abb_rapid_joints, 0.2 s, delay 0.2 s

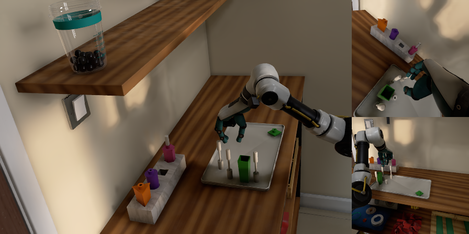R joints 20 32 118 28 -96 17, 485 -354 142, 0 0 -100, 100 -7 0, 26, tips 15 26 124, 24 67 126, 6 67 125, -10 40 66, -22 39 60. Torso joints 370. Base. Camera 330 637 758, 28 -84 -46, -96 -25 -14
MoveAbsJ [19.9,32.5,117.9,28.3,-96.2,17.3], vmax, fine, tool0;
g_MoveTo 26.0;
Set_thumb [15.1,26.2,124.2];
Set_index [23.7,67.3,125.8];
Set_middle [6.1,67.2,125.4];
Set_ring [-9.6,40.0,65.7];
Set_little [-21.7,38.9,59.6];
Set_torso [370.5];
Set_base [0.0,0.0,0.0];

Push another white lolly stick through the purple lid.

MoveAbsJ [22.8,24.5,116.4,21.5,-99.1,13.5], vmax, fine, tool0;
g_MoveTo 27.4;
Set_thumb [15.2,25.4,124.2];
Set_index [23.6,68.0,125.8];
Set_middle [6.0,67.7,125.4];
Set_ring [-9.7,40.2,65.5];
Set_little [-21.0,39.0,59.1];
Set_base [0.0,0.1,0.0];
